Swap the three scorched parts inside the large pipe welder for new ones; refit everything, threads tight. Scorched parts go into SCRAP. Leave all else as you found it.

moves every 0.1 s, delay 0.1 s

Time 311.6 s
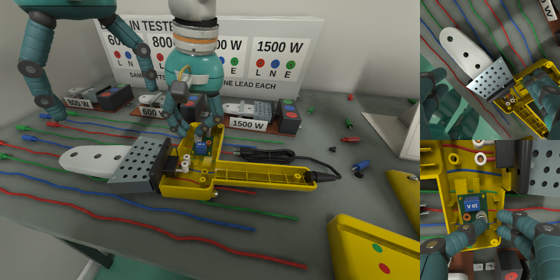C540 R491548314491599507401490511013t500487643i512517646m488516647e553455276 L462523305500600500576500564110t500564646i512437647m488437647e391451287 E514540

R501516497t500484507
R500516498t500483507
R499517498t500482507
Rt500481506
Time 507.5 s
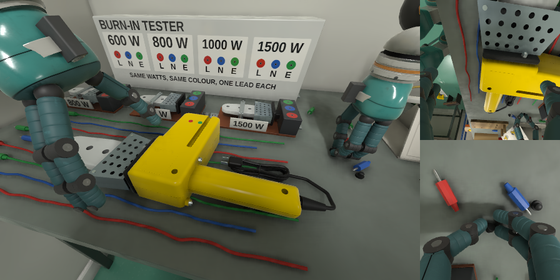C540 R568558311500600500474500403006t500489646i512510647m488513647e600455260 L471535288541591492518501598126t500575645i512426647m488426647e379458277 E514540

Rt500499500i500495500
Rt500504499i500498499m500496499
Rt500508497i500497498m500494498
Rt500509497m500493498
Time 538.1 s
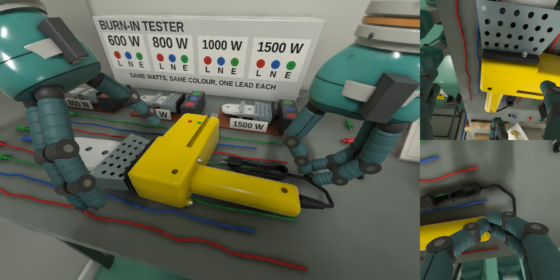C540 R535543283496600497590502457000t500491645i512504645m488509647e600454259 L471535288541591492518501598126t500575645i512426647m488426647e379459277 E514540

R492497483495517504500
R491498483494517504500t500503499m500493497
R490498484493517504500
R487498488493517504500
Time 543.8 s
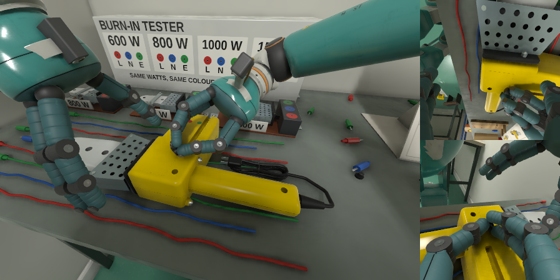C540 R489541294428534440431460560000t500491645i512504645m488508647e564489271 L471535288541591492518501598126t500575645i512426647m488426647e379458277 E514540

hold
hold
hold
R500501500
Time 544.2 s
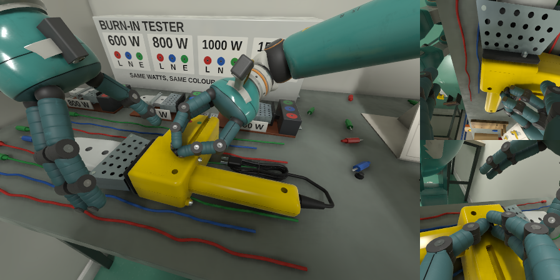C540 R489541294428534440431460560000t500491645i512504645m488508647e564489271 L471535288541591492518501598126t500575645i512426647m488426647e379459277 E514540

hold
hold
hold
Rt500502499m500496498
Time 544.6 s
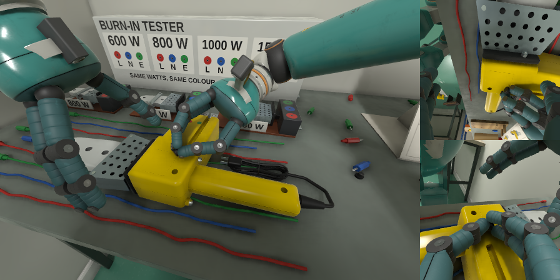C540 R489541294428534440431460560000t500491645i512504645m488508647e564489271 L471535288541591492518501598126t500575645i512426647m488426647e379459277 E514540

R499500500t500499500m500499500
R499499500t500498500i500502500m500502500
R500498500t500497500i500503500m500503500
R500498500t500496500i500505500m500504500
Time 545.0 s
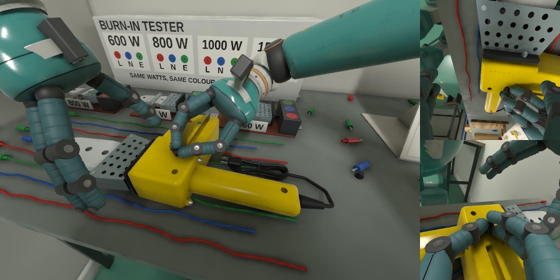C540 R489541294428534440431460560002t500489646i512505645m488510647e564489271 L471535288541591492518501598126t500575645i512426647m488426647e379459277 E514540

R500498500t500494500i500508501m500506500
Rt500496500i500508501
Ri500507501m500503499
Ri500504501
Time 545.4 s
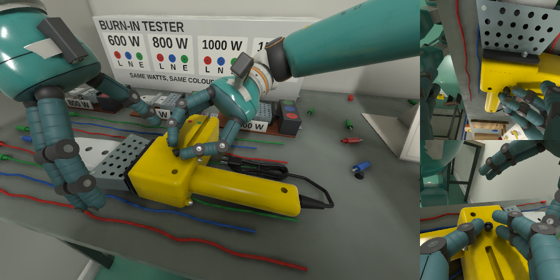C540 R489541294428534440431460560014t500484646i512514646m488515647e564488271 L471535288541591492518501598126t500575645i512426647m488426647e379458277 E514540

hold
R500499500t500498500i500503501m500502500 L499500500
R500497500 L495499501
R501494500i500502500m500501500 L490497503
R501493499 L487497504
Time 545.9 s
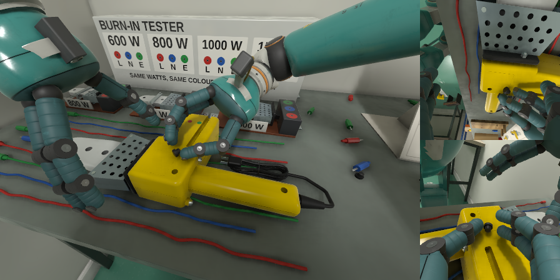C540 R489540294428534440431460560018t500482646i512516647m488517647e565487271 L470535288541591492518501598126t500575645i512426647m488426647e377457275 E514540

R500494499 L487497504
R500494499 L487497504
R501494500 L488498503
R501496500 L493499501
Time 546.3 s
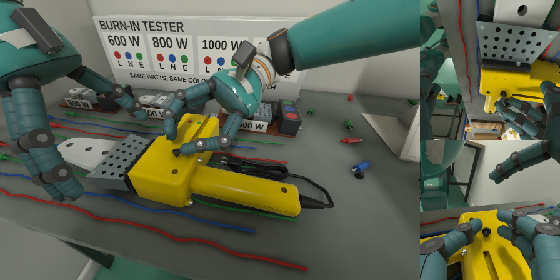C540 R489537294428534440431460560018t500482646i512517646m488517647e567485271 L464534290541591492518501598126t500575645i512426647m488426647e374455271 E514540

hold
L500500500
hold
Rt500499500i500501500m500501500
R499500500503501498500
R499499499506501494500
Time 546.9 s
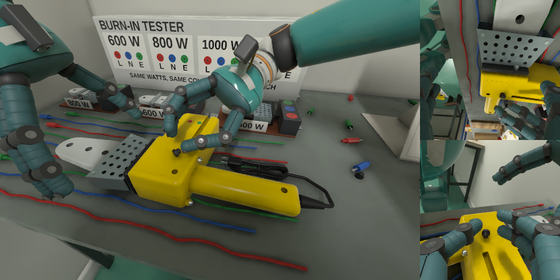C540 R489536294428535440431460560019t500481646i512517646m488517647e568484271 L463533290541591492518501598126t500575645i512426647m488426647e374455270 E514540

R499498499508500490500i500501500
R498498498511500488500
R498498498512500487500
R498498498512500487500
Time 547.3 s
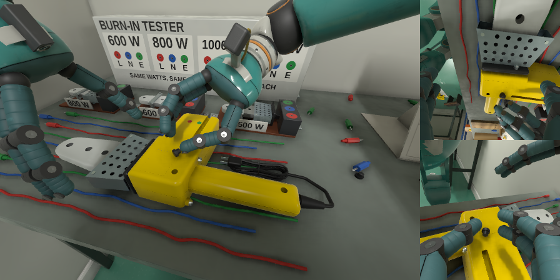C540 R489536293436556448424463554020t500481646i512518647m488518647e572473273 L463533290541591492518501598126t500575645i512426647m488426647e374455270 E514540

R498499498512500486500
R497499498513501486500
R497498498513501486500
R497498498512500486500
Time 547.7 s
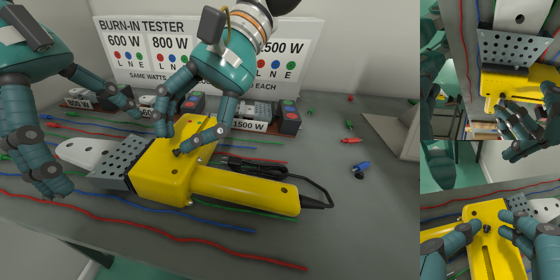C540 R488536293450578462418470548020t500481646i512518647m488518647e570457273 L463533290541591492518501598126t500575645i512426647m488426647e374455270 E514540

R497499498512500487500
R497500497512500487500
R497499497512500486500e469461496
R497500497512499486500e458457492
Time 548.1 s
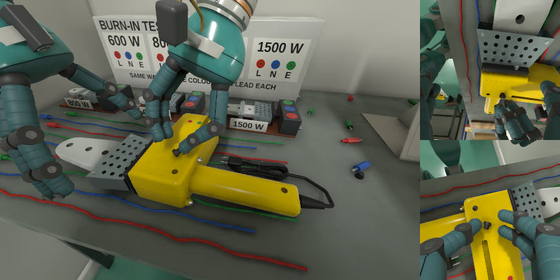C540 R487536292465590475413478544020t500481646i512518647m488518647e560441273 L463533290541591492518501598126t500575645i512426647m488426647e374455270 E514540

R497500497512499486500e450457487
R497500498512500486500e445461482
R497501498511500486500e444468479
R498501498510500488500e448477478
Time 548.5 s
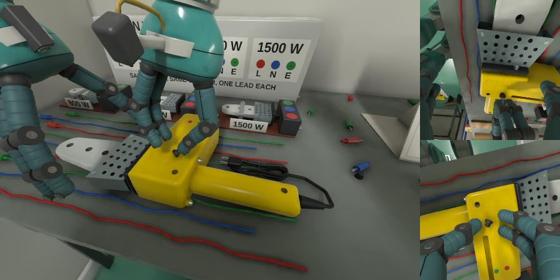C540 R487536292488599495409491540020t500481646i512518647m488518647e536425265 L463534290541591492518501598126t500575645i512426647m488426647e374455270 E514540

R499503498507500492500
R499502499504500496500e479495490
R500506499
R500505500e492502498
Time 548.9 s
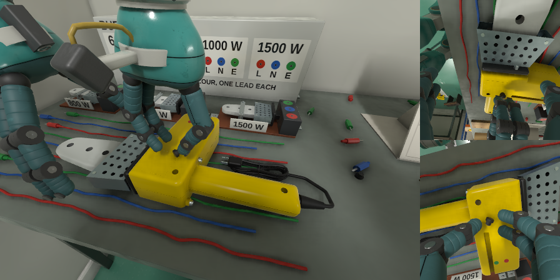C540 R487538291496600502408495540020t500481646i512518647m488518647e526421260 L463534290541591492518501598126t500575645i512426647m488426647e374455270 E514540

hold
R499500500
hold
hold
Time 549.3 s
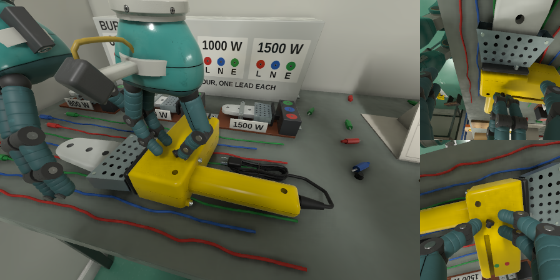C540 R486539291496600502408495539020t500481646i512518647m488518647e524422260 L463534290541591492518501598126t500575645i512426647m488426647e374455270 E514540

R500502500500499500500
R500504500500498500500
R500505500500497499500e495503500
R500504500e493502499
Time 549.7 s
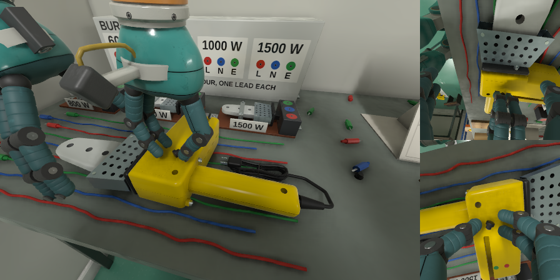C540 R486541291496600502407496536020t500481646i512518647m488518647e524423260 L463534290541591492518501598126t500575645i512426647m488426647e374455270 E514540

R500503500500499500500e496501499
R500502500e499501500
R500502500e499501500
R500503500e499503501 L500501500
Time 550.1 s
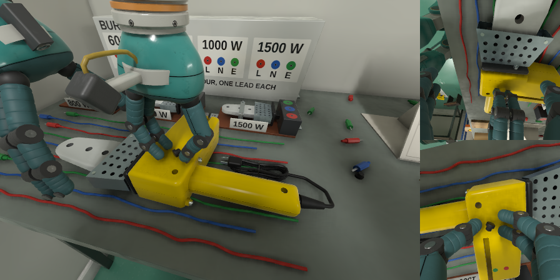C540 R487541291496600502407496536020t500481645i512518647m488518647e522423260 L463533290541591492518501598126t500575645i512426647m488426647e374455270 E514540

Re500501501
R500502500500499500500
hold
hold
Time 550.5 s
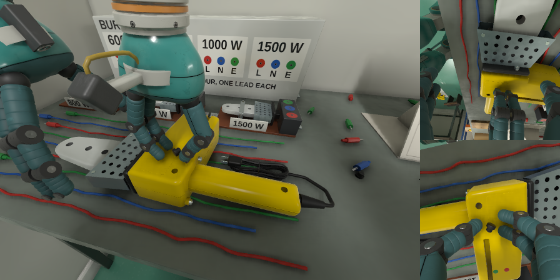C540 R487541291496600502407496535019t500482645i512518647m488518647e522423260 L463533290541591492518501598126t500575645i512426647m488426647e374455271 E514540

hold
R499503500t500499501
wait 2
R500502500t500499501
R499501500
R499500500t500498501
hold
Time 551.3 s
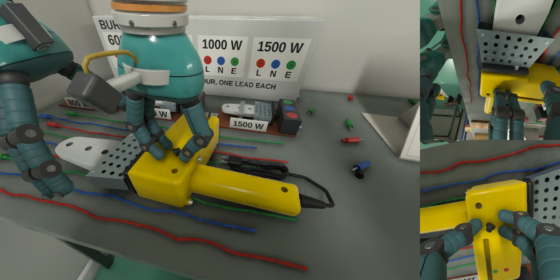C540 R486541291497600501407496535020t500481646i512518647m488518647e522423260 L463533290541591492518501598126t500575645i512426647m488426647e374455271 E514540

R500501500
hold
Rt500505500i500496500m500496500
Rt500506500i500495500m500495500
Rm500495500
Rt500506499i500495500m500495500
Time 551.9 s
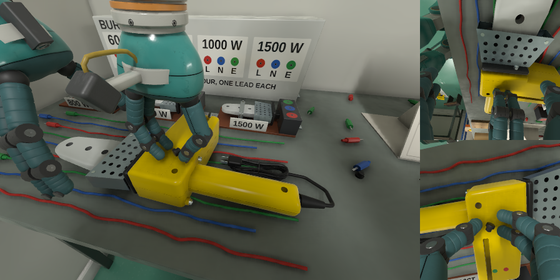C540 R486541291496600502407496535014t500484646i512515647m488514647e522423260 L463533290541591492518501598126t500575645i512426647m488426647e374455271 E514540

Rt500506499i500495500m500495500
Rt500506500i500495500m500495500
Rt500501500i500495500m500499500
Rt500499500i500495500
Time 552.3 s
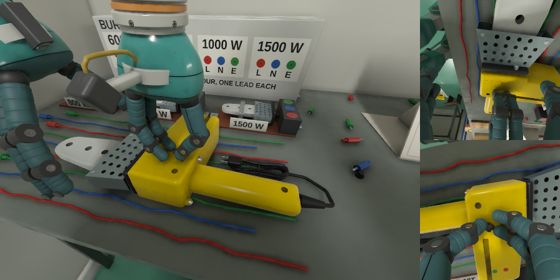C540 R486541291496600502407496535005t500488646i512509647m488511647e522423260 L463533290541591492518501598126t500575645i512426647m488426647e374455270 E514540

Rt500502499i500497500m500498499
Rt500505498i500499499m500495498
Rt500507498i500499498
Rt500506498i500499499m500495498
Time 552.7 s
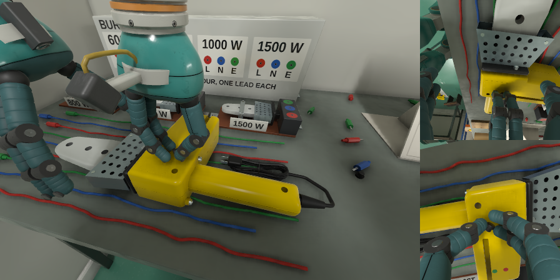C540 R486541291496600502407496535002t500489645i512506646m488511647e522423260 L463533290541591492518501598126t500575645i512426647m488426647e374455270 E514540

Rm500494498
hold
Rt500504499
R500500500
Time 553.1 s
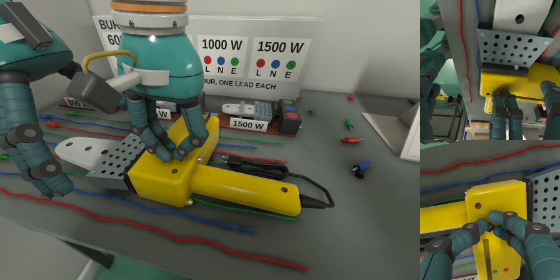C540 R486541291496600502407496535002t500490645i512505646m488511647e522423260 L463533290541591492518501598126t500575645i512426647m488426647e374455270 E514540

R500498500
R500497500
R500496500
R500496500
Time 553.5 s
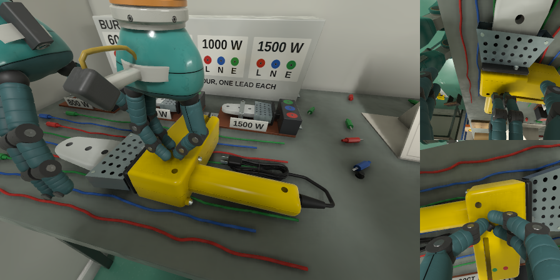C540 R486539291496600502407496535002t500490646i512505646m488511647e523422260 L463533290541591492518501598126t500575645i512426647m488426647e374455270 E514540

R500495500
R500496500
R500498500
hold
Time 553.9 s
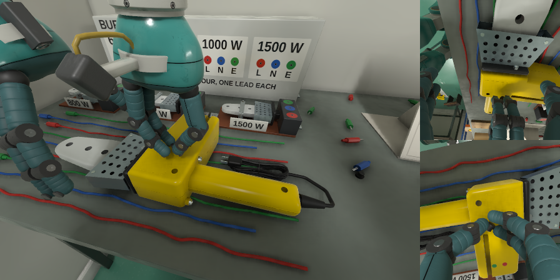C540 R486538291496600502407496535002t500490646i512505646m488511647e523421259 L463533290541591492518501598126t500575645i512426647m488426647e374455270 E514540

hold
R501499500497501503500
R501499501494501507500
R503499502492501511500
R504499501490501513500
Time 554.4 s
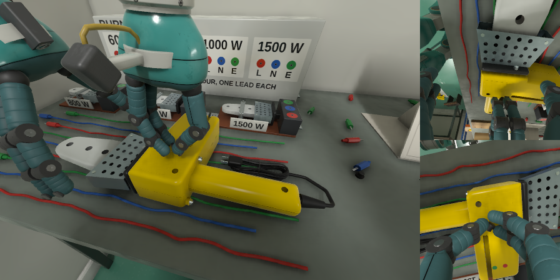C540 R487538291487599494408490537002t500490646i512505646m488511647e533423264 L463533290541591492518501598126t500575645i512426647m488426647e374455271 E514540

R503499501488501514500
R503500501488501515500
R504500502488501515500
R504500502487501515500
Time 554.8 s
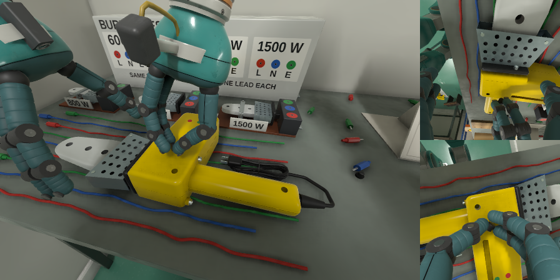C540 R487537291465591477412477542002t500490646i512505646m488511647e553435271 L463533290541591492518501598126t500575645i512426647m488426647e374455270 E514540

R503500502487501514500
R503500501488501514500
R503501501488501514500
R503502501487500514500
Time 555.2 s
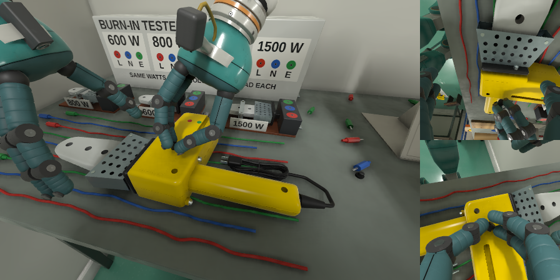C540 R488537291449577463418468548002t500490646i512505646m488511647e566450274 L463533290541591492518501598126t500575645i512426647m488426647e374455270 E514540

R503502501487500515500
R503501502487501515500
R503502501487501514500
R503503501487500513500
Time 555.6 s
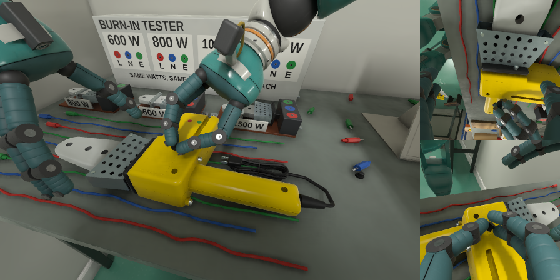C540 R489537292432553449427461556002t500490646i512505646m488511647e571467274 L463533290541591492518501598126t500575645i512426647m488426647e374455270 E514540

R503503501488500513500
R502503501488500513500
R503504500490500511500
R503504498493500508500
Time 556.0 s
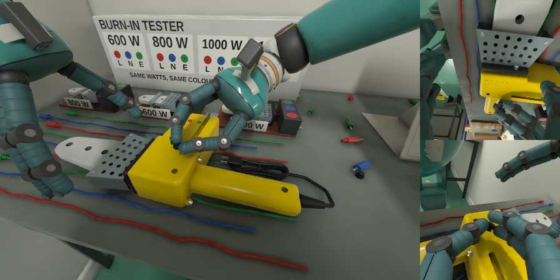C540 R491538292424529442435459564002t500490646i512505646m488511647e568482272 L463533290541591492518501598126t500575645i512426647m488426647e374455270 E514540

R503504499494500506500
R503505499495500505500
R502506499496500504500
R502504500497500503500
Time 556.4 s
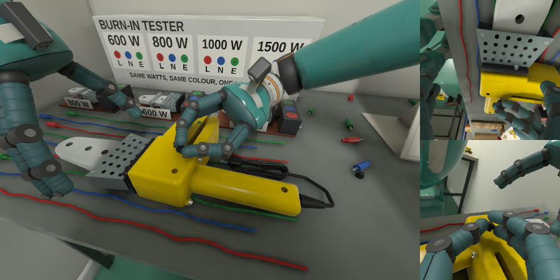C540 R492539292422518440438458567002t500490646i512505646m488511647e566489270 L463533290541591492518501598126t500575645i512426647m488426647e374455270 E514540

R502503500498500502500
hold
R500500500
hold
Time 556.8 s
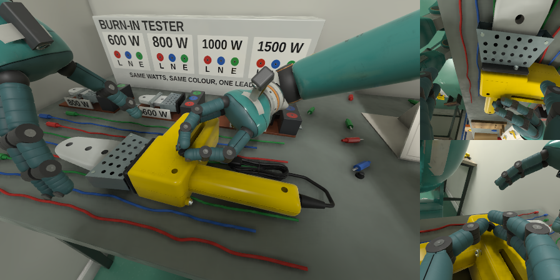C540 R492540291422516439439458568002t500490646i512505646m488511647e565491270 L463533290541591492518501598126t500575645i512426647m488426647e374455270 E514540

R500500500
R501501500500500503500
R502502500501500506500
R502502500501500507500
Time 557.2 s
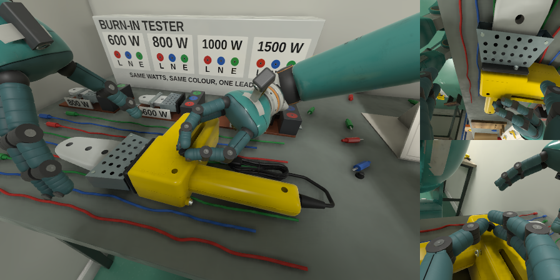C540 R493540292421512440442455567002t500490646i512505646m488511647e564493269 L463533290541591492518501598126t500575645i512426647m488426647e374455270 E514540

R502501500501500506500
R501502500
R500502500
hold
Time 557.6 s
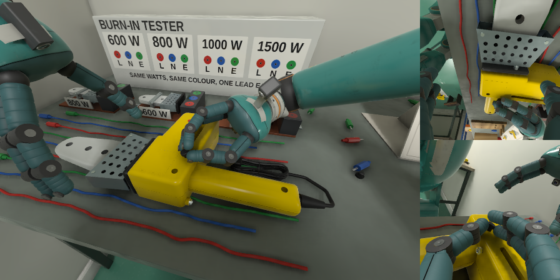C540 R493541292421509440444452567002t500490646i512505646m488511647e563495268 L463533290541591492518501598126t500575645i512426647m488426647e374455270 E514540

R500501500
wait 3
R500501500
hold
hold
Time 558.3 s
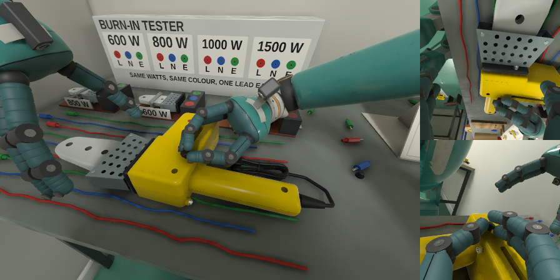C540 R493541292421509440443452567002t500490646i512505646m488511647e563496268 L463533290541591492518501598126t500575645i512426647m488426647e374455270 E514540

hold
R500501500
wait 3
R500501500
hold
R500501500
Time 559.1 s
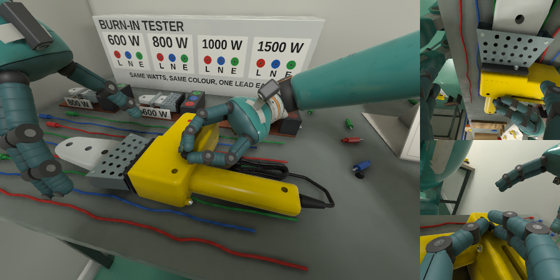C540 R493542292421509440443452567001t500490646i512505646m488511647e562496268 L463533290541591492518501598126t500575645i512426647m488426647e374455270 E514540

hold
Rt500502499i500501500m500494498
hold
Rm500495498
Rt500501500i500499500m500498500
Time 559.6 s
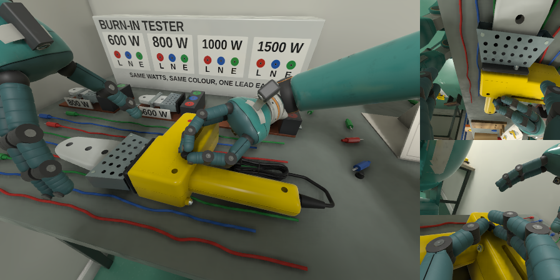C540 R493542292421509440443452567002t500490646i512506646m488511647e562496268 L463533290541591492518501598126t500575645i512426647m488426647e374455271 E514540

Rt500499500i500501500m500501500
Rt500498500i500502500m500502500
Rt500496500i500504500m500503499
Rt500494500i500505500m500504499
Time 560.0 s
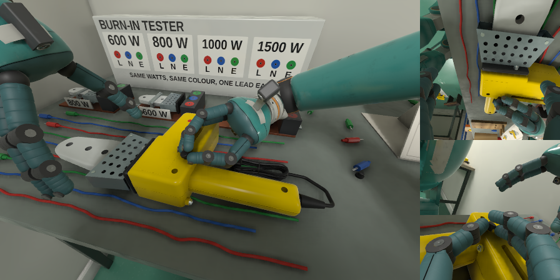C540 R493542292421509440444452567004t500490645i512507645m488514648e562496268 L463533290541591492518501598126t500575645i512426647m488426647e374455270 E514540

Rt500491500i500508500m500506499
Rt500490501i500507501m500503500
Rt500490501i500506501m500501500
Rt500491502m500499500
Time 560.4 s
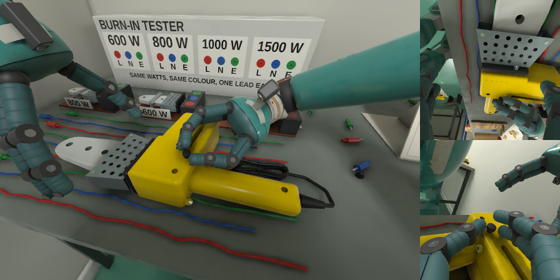C540 R493542292421509440444452567015t500485644i512514646m488518647e562496268 L463533290541591492518501598126t500575645i512426647m488426647e374455270 E514540

Rt500492502
Rt500492502
R500501499
R500500499
Rt500499501
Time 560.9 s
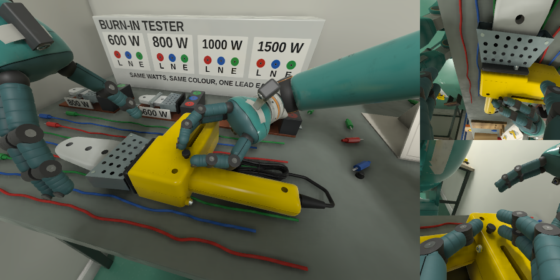C540 R493542291421509440443452567022t500478646i512516646m488517647e562496268 L463533290541591492518501598126t500575645i512426647m488426647e374455271 E514540

R500498501t500503500
R500498500t500505500
hold
hold
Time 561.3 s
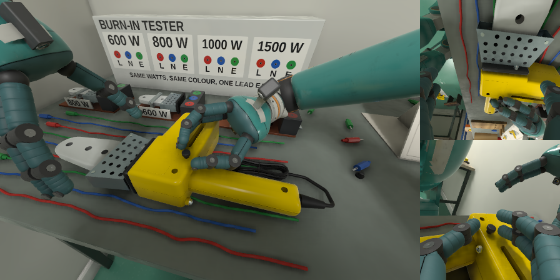C540 R493541291421509440443452567019t500481646i512516646m488517647e563495268 L463533290541591492518501598126t500575645i512426647m488426647e374455270 E514540

hold
hold
R500496500
R500492500
R500490500
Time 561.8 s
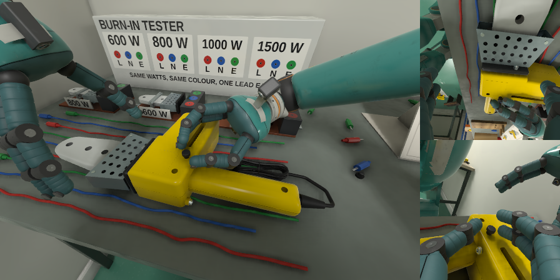C540 R493540292421509440443452567019t500481646i512516646m488517647e564494269 L463533290541591492518501598126t500575645i512426647m488426647e374455270 E514540

R500490500
R500485500
R500479500
R500478500
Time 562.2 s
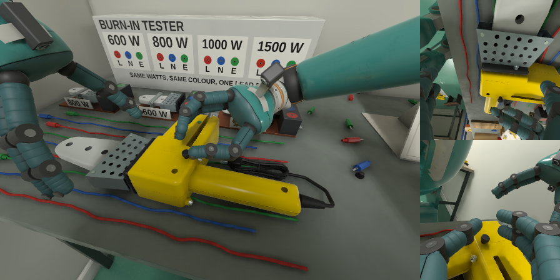C540 R493532292421509440443452567019t500481646i512516646m488517647e569489270 L463533290541591492518501598126t500575645i512426647m488426647e374455270 E514540

R500481500
R500489500
hold
hold
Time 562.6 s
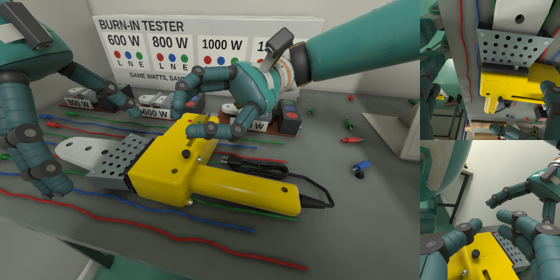C540 R493527292421509440443452567019t500481646i512516646m488517647e572485270 L463533290541591492518501598126t500575645i512426647m488426647e374455270 E514540

hold
Rt500498501i500503502m500502501
R500500500t500484504i500517504m500516504
Rt500468504i500536504m500536504
Rt500453500i500548500m500549500
Rt500457496i500541497m500541496
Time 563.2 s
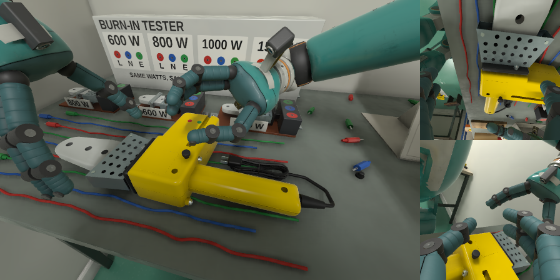C540 R493527292421509440443452567077t500453651i512547652m488548652e572485270 L463533290541591492518501598126t500575645i512426647m488426647e374455270 E514540

Rt500472495i500527495m500526495
hold
hold
hold
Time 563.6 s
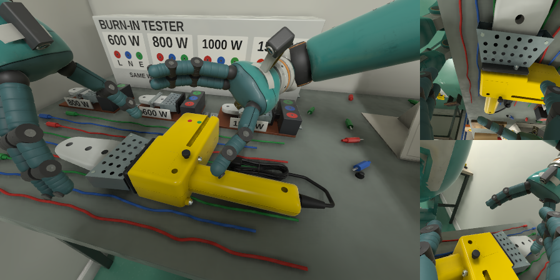C540 R493527292421509440443452567126t500426646i512573647m488573647e572485270 L463533290541591492518501598126t500575645i512426647m488426647e374455270 E514540

R500500500503499499500t500508500i500492500m500492500
R500500500507499498500t500512500i500488500m500489500
R500499501510499497500m500489499
R500500501512499497500t500509499i500490499m500490499
